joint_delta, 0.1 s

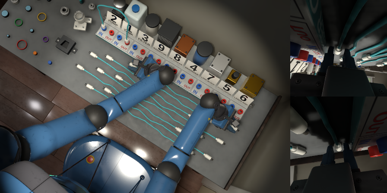R joints 1 22 72 -43 -93 -92, 564 -373 22, -2 -68 -73, 100 -2 0, 23. L joints -26 33 53 -40 -103 -70, 575 133 22, 2 69 -73, -100 3 0, 23. Torso joints 641. Base. Camera 274 -115 1497, 14 9 -99, 52 -86 0

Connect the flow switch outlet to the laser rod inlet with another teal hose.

R501504484501508507477 L500507478502510509477
